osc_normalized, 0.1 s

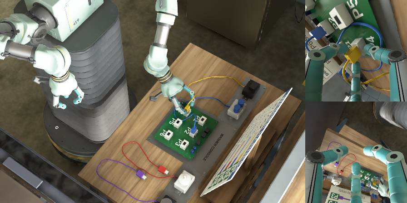R 363 -374 283, 0 0 -100, 0 100 0, 34, tips 0 -25 147, 21 12 147, -21 12 147. L 645 -37 52, 62 -1 -78, -78 -1 -62, 36, tips 0 25 147, 23 -13 147, -22 -13 147. Base. Camera 1160 -918 1701, -33 42 -84, 81 58 -2

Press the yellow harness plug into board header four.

[0.000, 0.000, 0.000, 0.000, 0.000, 0.000, 0.53, 0.000, 0.000, 0.000, 0.000, 0.000, 0.000, 0.000, 0.000, 0.000, -0.020, 0.009, 0.066, 0.000, 0.000, 0.000, 0.48, 0.000, 0.000, 0.000, 0.000, 0.000, 0.000, 0.000, 0.000, 0.000, 0.000, 0.000, 0.000]
